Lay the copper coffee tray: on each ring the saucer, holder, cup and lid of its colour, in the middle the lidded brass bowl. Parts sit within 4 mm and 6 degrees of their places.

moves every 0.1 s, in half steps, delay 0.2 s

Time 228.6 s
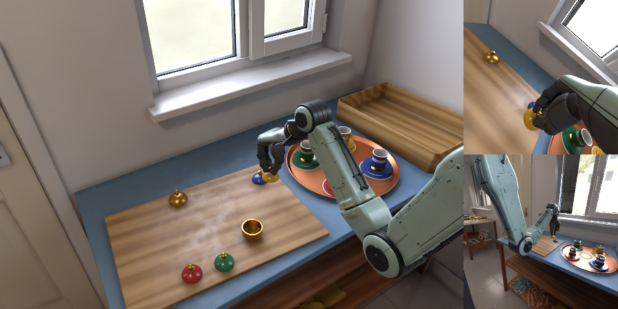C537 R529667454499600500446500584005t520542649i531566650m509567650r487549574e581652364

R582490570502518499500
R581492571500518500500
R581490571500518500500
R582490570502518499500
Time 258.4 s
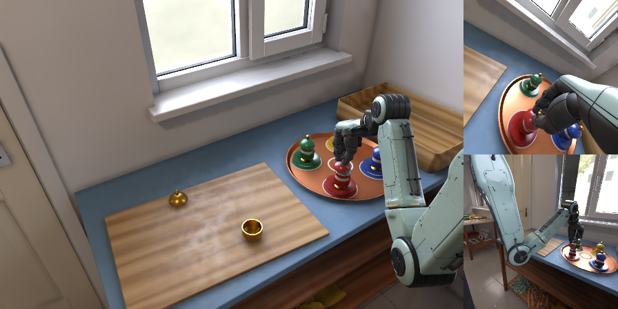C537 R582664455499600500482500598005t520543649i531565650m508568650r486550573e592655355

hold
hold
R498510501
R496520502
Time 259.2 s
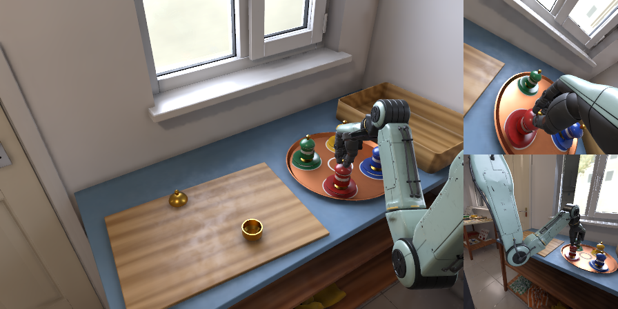C537 R582668456500600500482500598005t520543649i531565650m508568650r486550573e592655353

hold
R502502499t501502499i500499499m500499499
Rt500501500i500499500m500499500
Rt500499500i500501500m500501500
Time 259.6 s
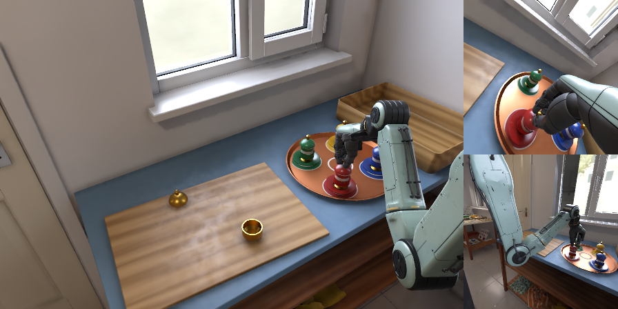C537 R582668456500600500482500598005t520543649i531565650m508568650r486550573e592655353

Rm500501500
R498498501t500499500i500502500m500502500
R498494501t500499500m500502500
R499480498t500495500i500506500m500505500
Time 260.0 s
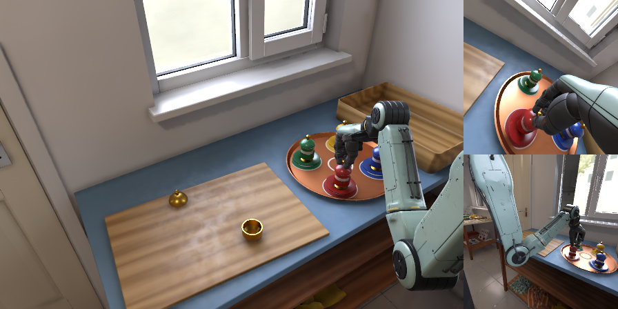C537 R582668456500600500482500598008t520541649i531566650m508570650r486550573e592655353

R496468496t500492500i499511500m500508500r500499503
R474468484500496500500t500490500i499513500m500510500r500499505
R450474467499490498500t500490500i500512500m500510500r500499505
R430488455499486498500t500490500i500511500m500510500
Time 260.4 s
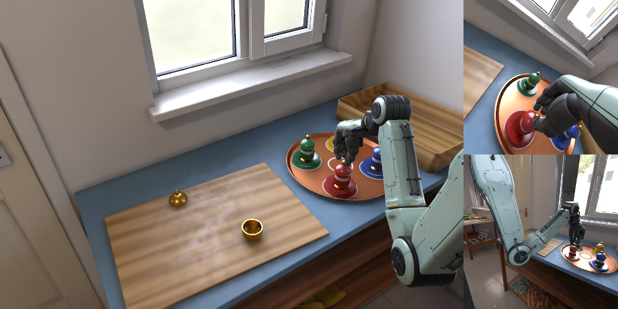C537 R581663455500600500482500598021t520535649i531574650m508576650r486549575e592655355

R420502448500482500500t500489500i500511500m500510500
R416512444501480502500t500489500i500511500m500511500r500500501
R416516444499478503500t500489500i500510500m500511500
R417516446498476501500t500489500i500510500m500511500
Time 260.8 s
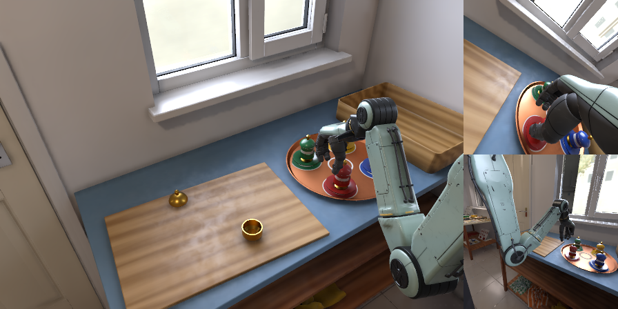C537 R563662443501600501469499595052t519520649i531591650m508592650r486548579e590656347

R415516447498476501500t500491500i500508500m500508500
R415516447499476503500t500496500
R417518446499476503500
R417516446499476503500
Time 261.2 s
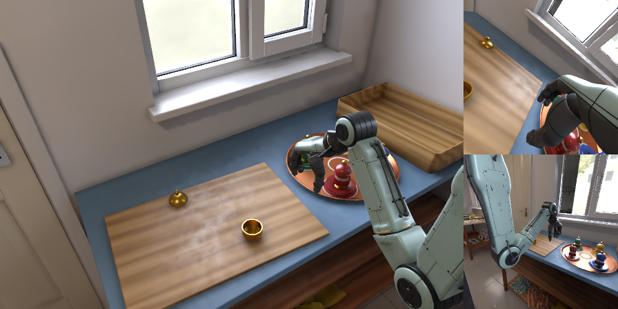C537 R544666431501600500452500588074t519509649i531602650m508603650r486548580e591656341

R417516446498476501500
R415516447501476502500
R415518447499478503500
R422520447498482501500
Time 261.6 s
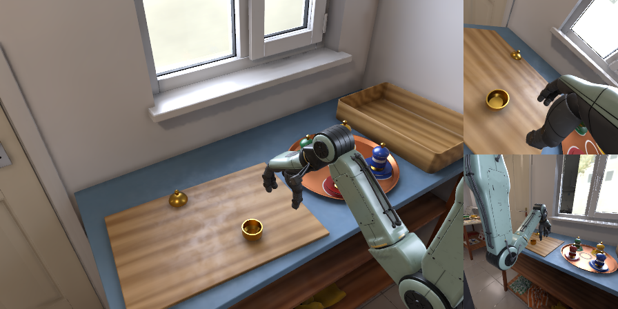C537 R525669419501600501437500578074t519509649i531602650m508603650r486548580e591656338

R430520455499486503500
R445522467499490503500
R462522479499494503500
R481514489
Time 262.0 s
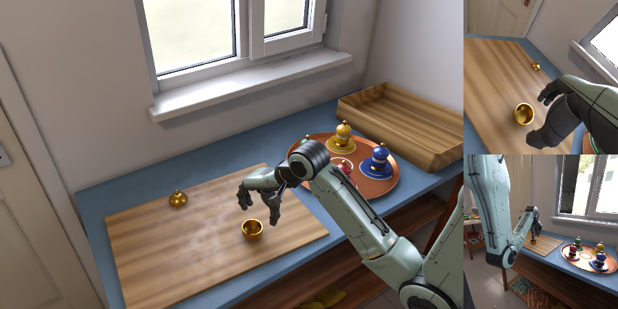C537 R511673409501600501429500571074t519509649i531602650m508603650r486548580e591656339

hold
hold
R500500500500498500500
R500500500
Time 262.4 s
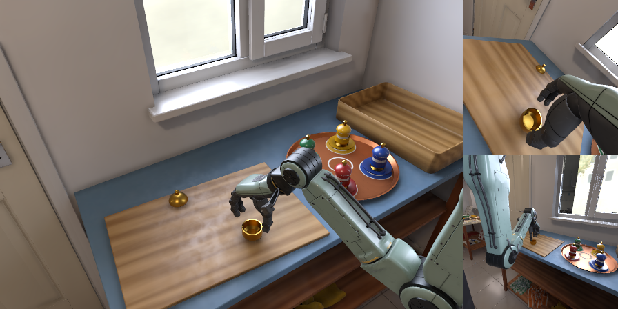C537 R508676407500600500428500570074t519509649i531602650m508603650r486548580e591656338

hold
R500504500t500502500m500498500
R500518500t500501500i500502500m500499500
R500532500t500504500i500500499m500498500r500500498
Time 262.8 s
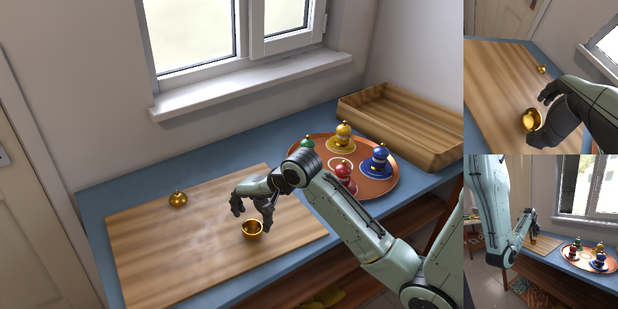C537 R508676407500600500428500569074t519509649i531602650m508603650r486548580e591656338

R500536500t500501500i500500499r500500501
R502534499t500501500i500497500m500498500r500500501
R502526499t500503500i500498501m500497500r500500499
R500518500t500500499i500498500m500499500r501500500
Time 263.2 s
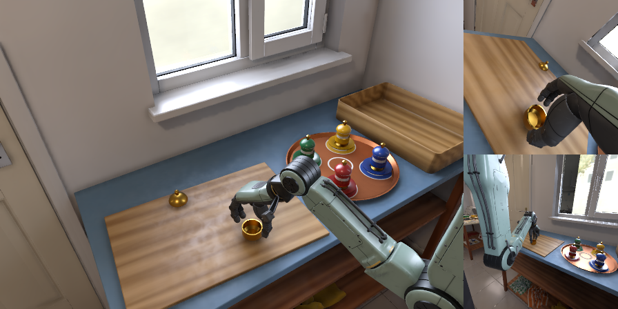C537 R508683407500600500428500569071t519512649i531602650m508601650r486548580e593656337

Rt500502500m500499500r500500499
R500502500t500499500m500501500r500500501
hold
hold
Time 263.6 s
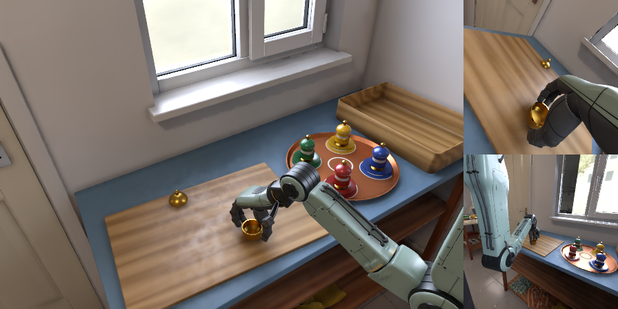C537 R508686407500600500428500569068t519513649i531600650m508600650r487548580e594656336

Rt500502500i500498500m500498500
Rt500505500i500494500m500494500
Rt500508500i500491500m500491500
Rt500510500i500490500m500490500
Rt500504500i500495500m500495500
Rt500500499i500501500m500499500
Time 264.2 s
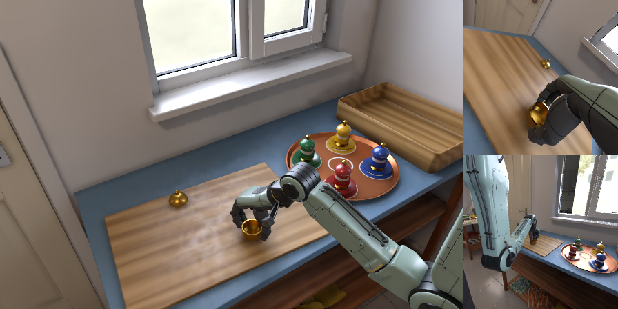C537 R508686407500600500428500569053t520520649i531592650m508592650r487548580e594656336

Rt500504499i500499500m500498499r500500498
Rt501509499i500497500m500497499r500500496
R501498502
R504484504500502500500t500510499i499495499m500495499r500500496
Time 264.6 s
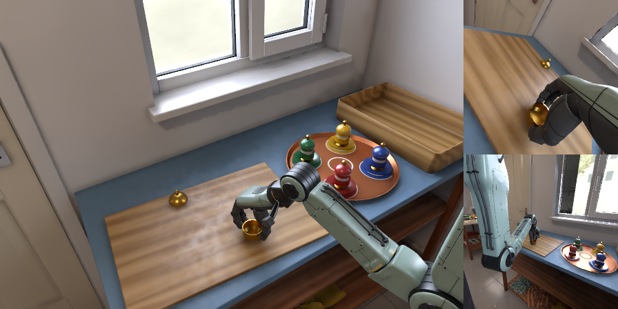C537 R508686407500600500428500569053t520520648i531591650m508591650r487548578e594656336

R513470512i499494499m500494499r500500497
R531462531500506500500r500500497
R551462548500510500500r500501497
R565468562500512500500
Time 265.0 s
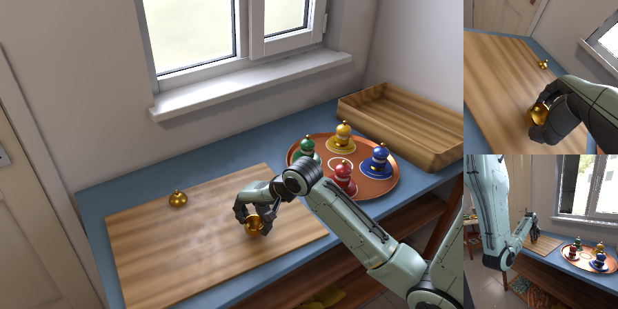C537 R511680411500600500429500571051t520520649i531591650m508590650r487548573e593656337

R573474569500516500500r500501497
R576478571500518500500
R577478573499520498500r500501497
R577480573501520497500
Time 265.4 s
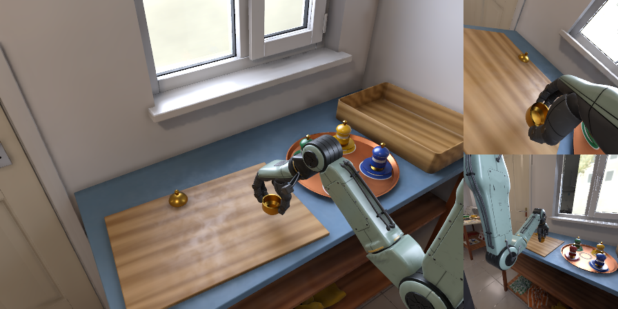C537 R525675423499600500436499577051t520520649i531591650m508590650r487550570e591656338

R576480571501522497500
R576480571501522497500r500501499
R577480573502522499500
R577480573502524499500
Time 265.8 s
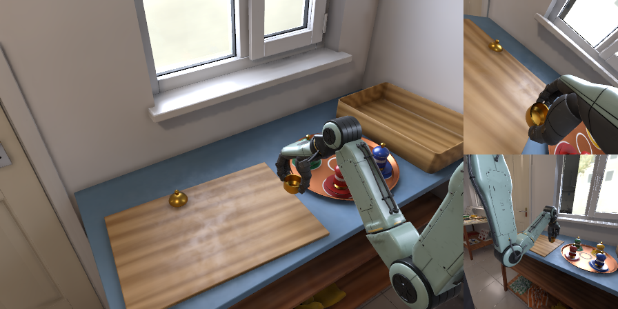C537 R542670439499600500450500586051t520520649i531591650m508590650r487550568e589656345

R577480573501524497500
R575478574501522497500
R575478574501522497500
R576480571502520499500
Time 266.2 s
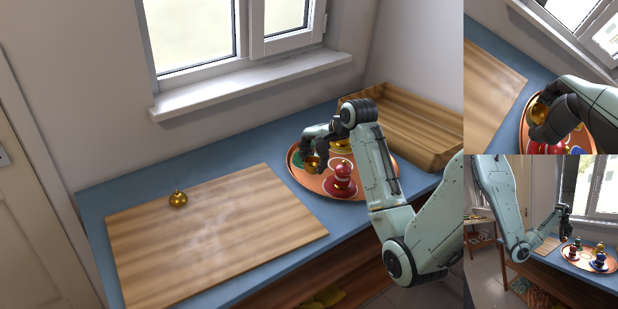C537 R559666456500600500465500594051t520520649i531591650m508590650r487551567e588654356

R576480571502518499500
R577484573502518499500
R574492572502518499500
R565518563499514498500
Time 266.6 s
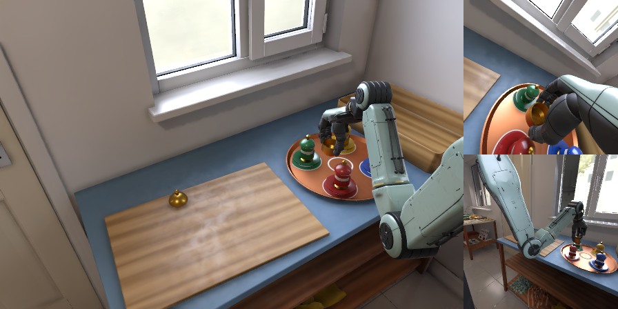C537 R579661474499600500481500598051t520520649i531591650m508590650r487551567e591650372

R555548551501510497500
R530574528
R508586507
R496576497
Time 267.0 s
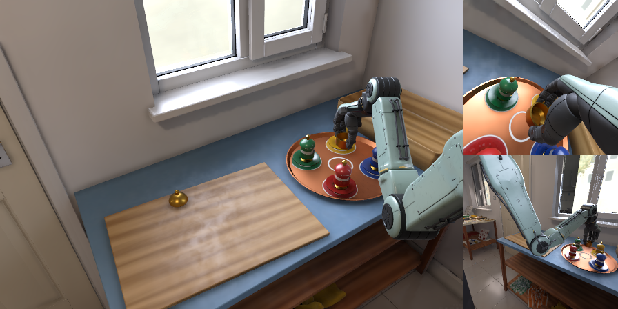C537 R591671485500600499489501599051t520520649i531591650m508590650r487551567e594648377

R496556497
R496530497
hold
hold
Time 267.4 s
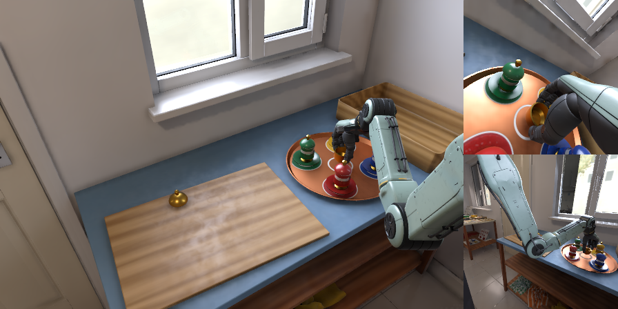C537 R591683485500600500489500599051t520520649i531591650m508590650r487551567e594650373

R500500500
R500502500
R500512500
R498520501
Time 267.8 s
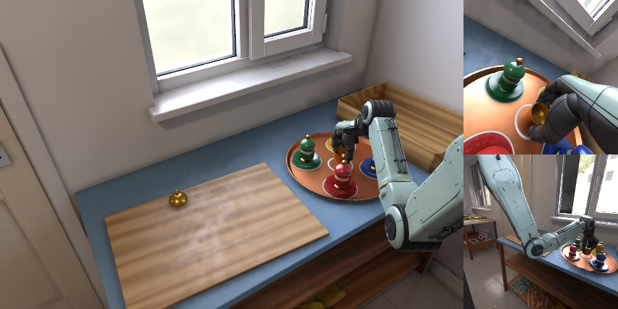C537 R590683485501600500489500599051t520520649i531591650m508590650r487551567e594650373

R498518501
R500514500
hold
hold
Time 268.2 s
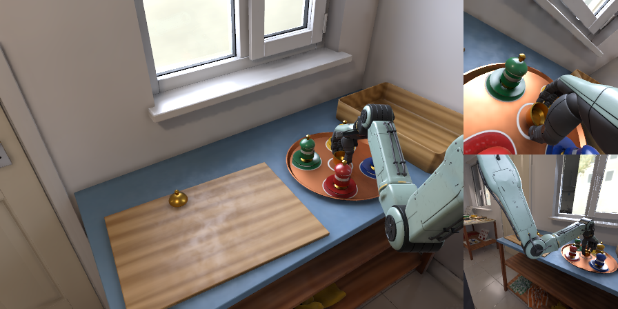C537 R590687485501600500489500599051t520520649i531591650m508590650r487551567e594650372

hold
R500500500t500505500i500498500m500497499
R500502500t501500500i500499500m500499500
Rt500499500i500501500m500501500
hold
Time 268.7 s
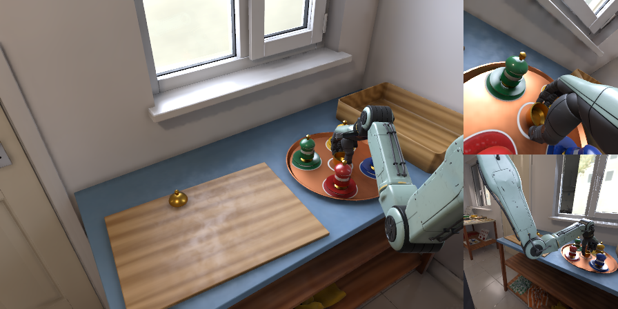C537 R590688485500600500489500599052t519519649i531591650m508590650r487551567e594650372

R499498498i500502500m500502500
R500494500t500499500
R500478500t500495500i500505500m500505500r500500501
R500460500t500493500i500507500m500508500r500498506
R500440500t500495500
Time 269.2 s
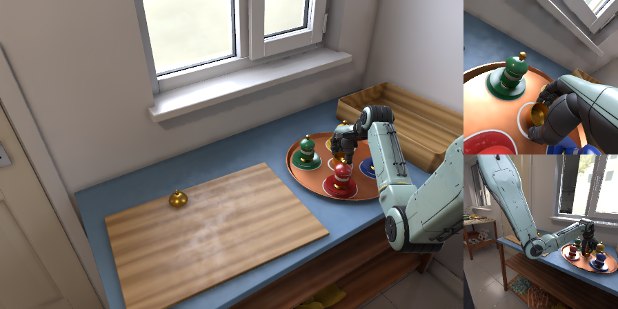C537 R590687485500600500489500599056t520518649i531593650m508593650r487551567e594650372

R498422501t500498500r500499507
R490410498r500499506
R477410494498498501500r500499505
R445434485498494501500r500499503
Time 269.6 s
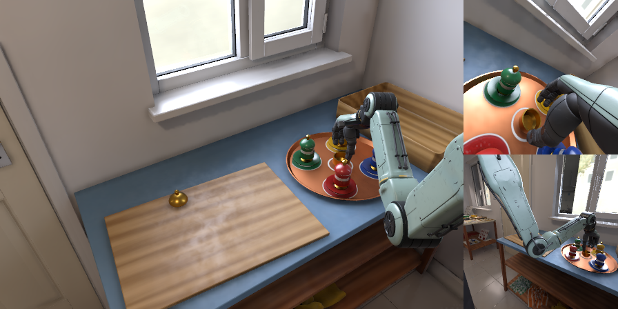C537 R590674485501600501489499599069t520512649i531600650m508600650r487549574e594649375

R416466475498490501500r500500502
R400488470498488501500
R397500469500488500500
R398508471500488500500
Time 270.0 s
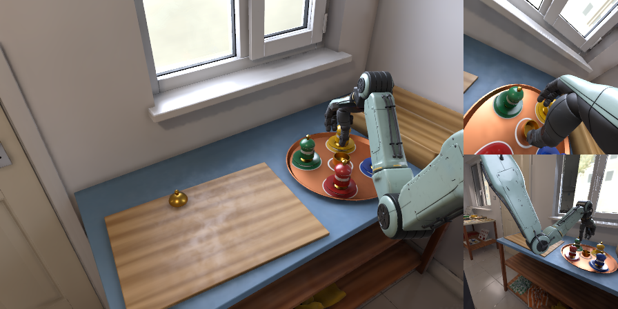C537 R579660482500600500485500599069t520512649i531600650m508600650r487548579e591647379

R400510470498486501500
R400508470498484501500
R400508470501484502500
R398510471501482502500
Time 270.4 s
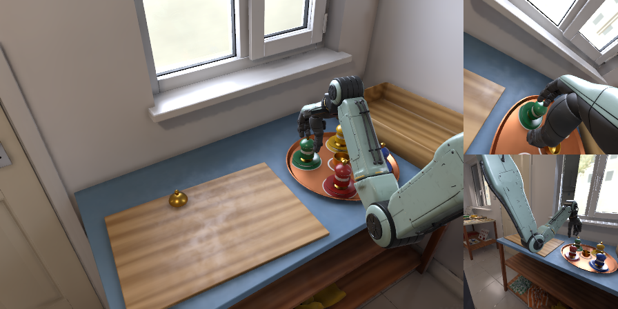C537 R556661475500600500475500597069t520512649i531600650m508600650r487548580e584649375

R398510471498482501500
R401508472498482501500
R401508472501482502500
R400508470501484502500
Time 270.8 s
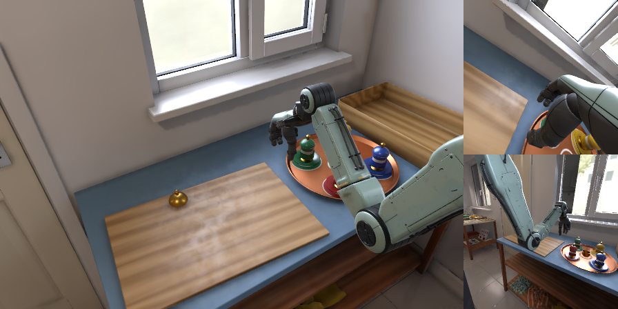C537 R533663468501600500463500593069t520512649i531600650m508600650r487548580e577649373

R400508470499484503500
R400508470499482503500
R400508470501482502500
R400508470501484502500
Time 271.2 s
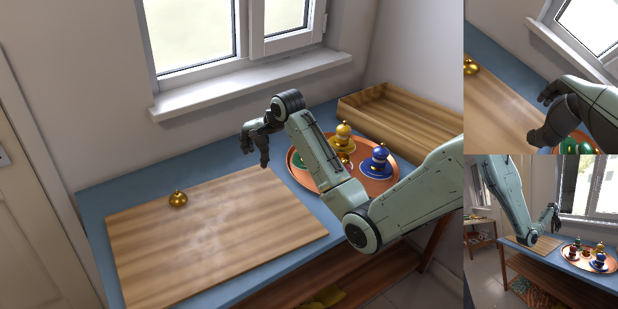C537 R511665461500600500451500587069t520512649i531600650m508600650r487548580e570647373

R400508470500484500500
R401508472501484502500
R401510472499486503500
R401510472499486503500
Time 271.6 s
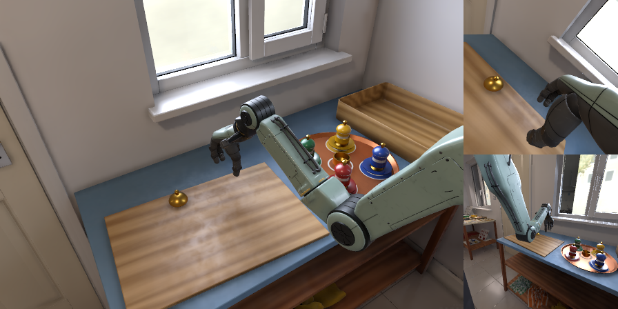C537 R488667455501600500440500580069t520512649i531600650m508600650r487548580e561644373

R401510472501486502500
R406516473501490502500
R416520475501492502500
R439526481501494502500
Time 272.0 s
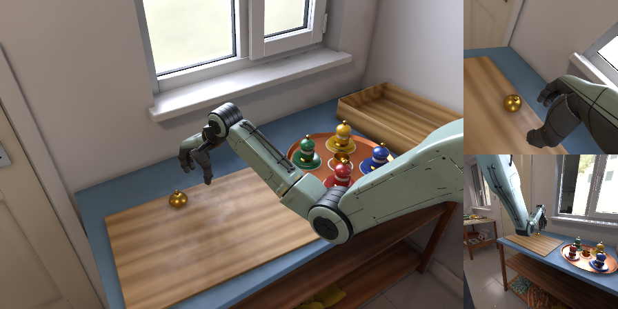C537 R463670447501600500431501572069t520512649i531600650m508600650r487548580e548638375

R464528491501496502500
R485518496
hold
hold
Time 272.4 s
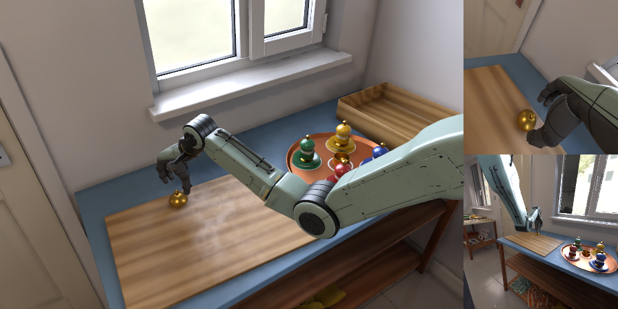C537 R451675444501600500428500569069t520512649i531600650m508600650r487548580e543635375

R503500501
hold
hold
R500518500t500504500i500497500m500496500
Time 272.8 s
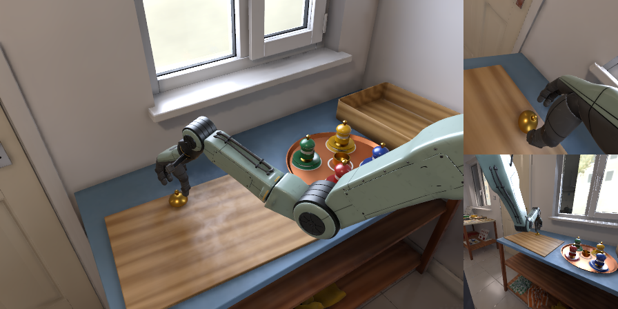C537 R451676444500600500428500569069t520512649i531600650m508600650r487548580e543636375

R500534500t500507500i500493500m500493500
R500532500t500510500i500490500m500490500
R499522503t500511500i500489500m500489499
R500512500t500510500i500489500m500489500
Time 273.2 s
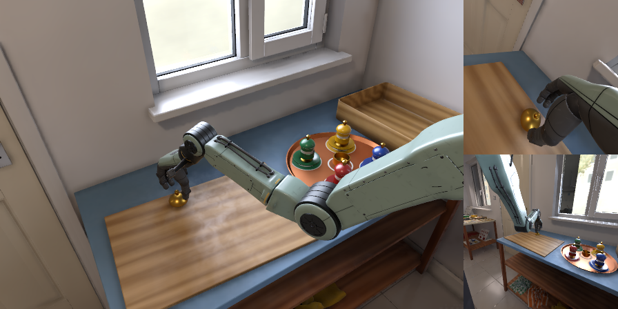C537 R451680444500600500428500569059t520517649i531595650m508595650r487548580e544636374

Rt500509500i500489500m500489500
Rt500510500i500495500m500495500
Rt500503500i500495500m500495500
Rt500504500m500496500
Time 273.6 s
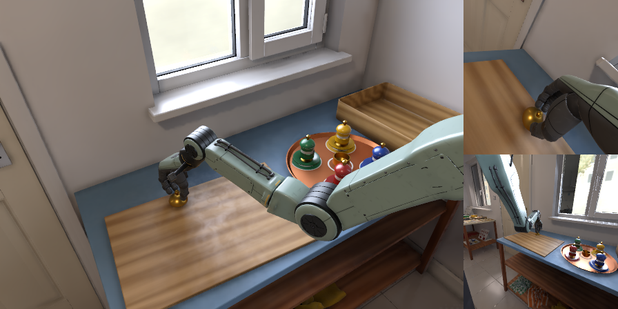C537 R451683444500600500428500569030t520531649i531580650m508580650r487548580e544636374

Rt500501499m500498499
Rt500505499i500498499m500498499r500500497
Rt500502500i500497500m500497500r500500501
Rt500503500i500495500m500496500r500500501
Rt499503500m500496500
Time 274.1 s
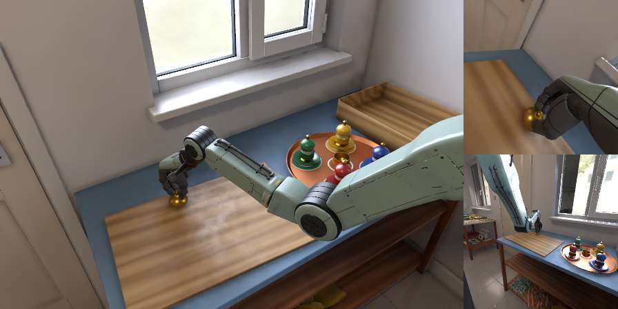C537 R451683444500600500428500569023t520535648i531577650m508577649r487549579e544636374

Rt499504500i500495500m500495500
Ri500495500m500496500
Rt500503500i500495500m500495500
Rt500504500i500495500m500495500
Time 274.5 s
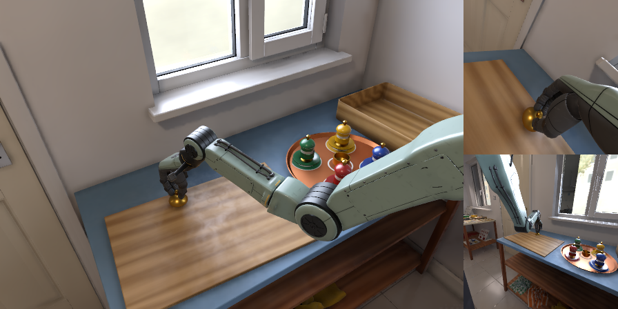C537 R451683444500600500428500569014t519539648i531572650m508572650r487548580e544636374

Ri500495500m500495500
Rt500499500i500495500m500495500
Rt500503499i499498499m500499499r500500499
R503500501t501505499r500500497
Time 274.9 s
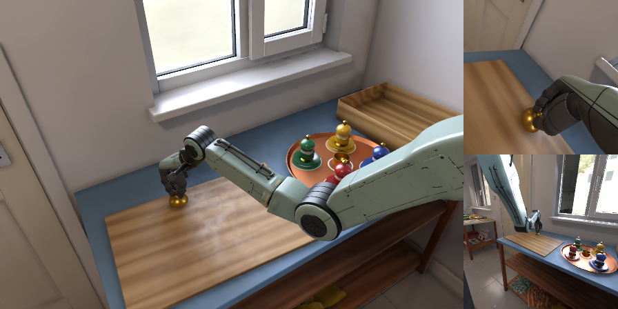C537 R451682444500600500428500569006t519541649i531566650m508567650r487548580e544636374

R508486503t501507499i499499499m500499499r500500496
R516472505r500500496
R540466513500504500500i500497499
R566468520500508500500m500497499r500501498
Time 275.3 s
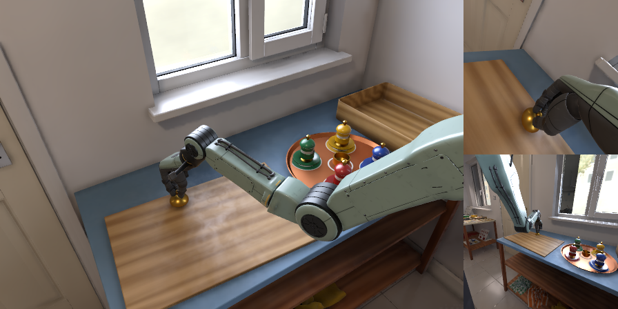C537 R452680444500600500428500569005t519542649i531566650m508567650r487549576e545637374

R586474524498510501500
R597480527497510499500
R600482530499512498500
R600484530499514498500
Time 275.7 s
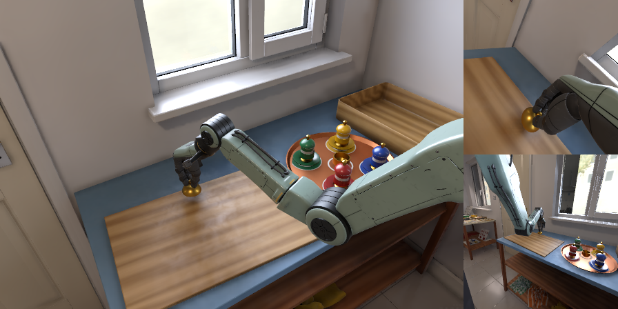C537 R465675448499600500432499573005t519542649i531565650m508566650r487549574e552640373

R602488529499516498500
R602488529499516498500
R600486530499516498500
R601486532500516500500
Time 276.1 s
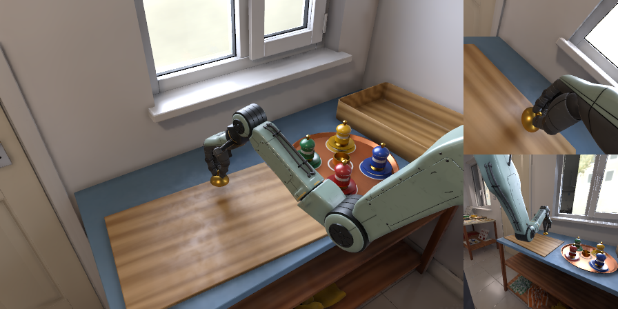C537 R487671454499600500440500580005t520542649i532565650m508566650r487550574e562645372

R601488532501518497500
R600486530501518497500
R602486529499518498500
R602486529499518498500
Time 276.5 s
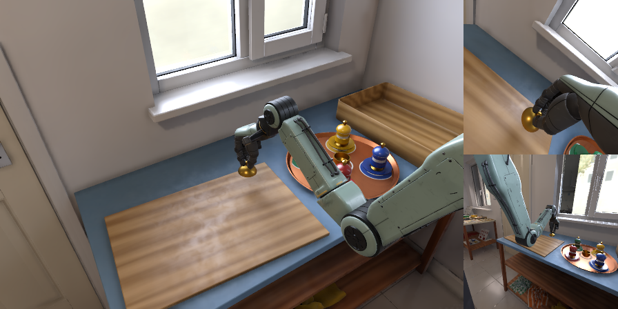C537 R510668461499600500450500587005t520542649i532565650m508566650r487550574e571648371

R600486530499516498500
R600488530499516498500
R600488530502518499500
R600486530502516499500
